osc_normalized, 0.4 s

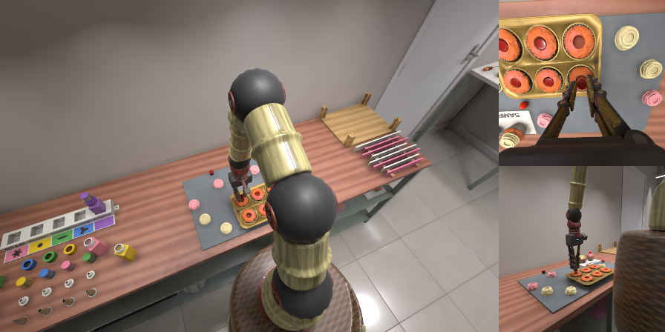R 476 -151 98, 0 0 -100, 26 97 0, 21. Camera 37 144 1044, 47 -37 -80, -61 -79 0

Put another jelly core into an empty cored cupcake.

[-0.004, -0.006, -0.103, 0.000, 0.000, 0.000, 0.69]
